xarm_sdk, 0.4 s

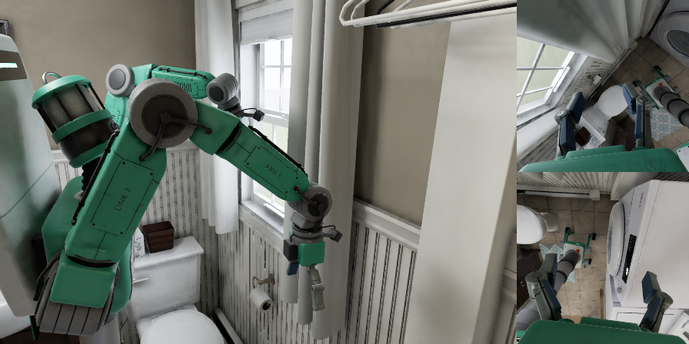R 469 -280 1254, 0 0 -100, 0 -100 0, 116. L 469 136 1472, 38 7 -92, -45 -85 -25, 61. Base. Camera 156 -893 1723, 30 91 -28, 95 -31 1
right.set_servo_cartesian([468.6, -280.3, 1253.6, -179.8, 0.1, 0.0])
right.set_gripper_position(850)
left.set_servo_cartesian([469.1, 135.5, 1471.6, -164.7, -17.4, -32.6])
left.set_gripper_position(447)
base.move(0.0, 0.0, 0.0)

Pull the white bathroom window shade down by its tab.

right.set_servo_cartesian([469.0, -279.4, 1253.6, -179.9, 0.1, 0.0])
left.set_servo_cartesian([482.9, 187.2, 1557.4, -150.6, -21.1, -47.5])
left.set_gripper_position(364)
base.move(-0.1, 0.1, 0.0)
